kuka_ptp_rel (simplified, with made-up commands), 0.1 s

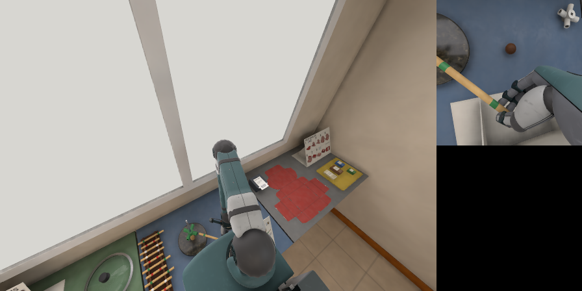R joints 17 75 131 -21 32, 232 -20 175, -46 48 -75, 47 -59 -66, 7, tips 15 34 124, 24 56 126, 6 56 125. Torso joints 967. Base. Camera 13 132 1166, 65 -35 -67, -48 -88 0

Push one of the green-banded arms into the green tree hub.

PTP_REL {A1 -0.07, A2 0.05, A3 -0.12, A4 0.06, A5 0.06}
GRIP(0.0)
